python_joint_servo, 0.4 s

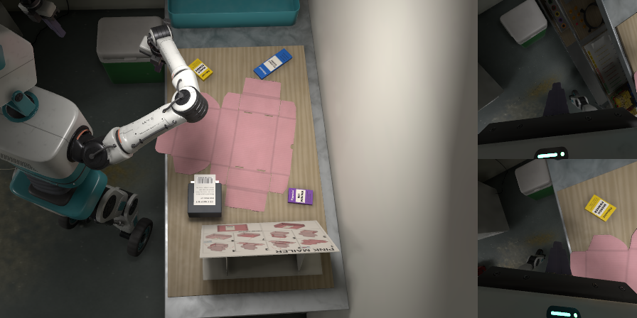R joints 125 46 -126 102 -63 65 44, 476 -202 166, 7 21 -98, 1 -98 -21, 0. L joints 123 47 -124 102 -64 66 44, 476 202 166, 7 -21 -98, -1 -98 21, 0. Torso joints 398. Base. Camera -268 -750 1616, 34 9 -94, 36 -93 4
right.servo_j([2.175, 0.803, -2.207, 1.782, -1.096, 1.130, 0.761])
right.gripper.move(0.000)
left.servo_j([2.139, 0.819, -2.158, 1.781, -1.123, 1.157, 0.773])
left.gripper.move(0.000)
torso.move(0.398)
base.move(0.000, 0.000, 0.000)

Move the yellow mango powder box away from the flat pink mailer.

right.servo_j([2.173, 0.802, -2.207, 1.779, -1.094, 1.132, 0.758])
left.servo_j([2.138, 0.818, -2.158, 1.778, -1.121, 1.158, 0.770])
base.move(0.096, 0.000, 0.009)
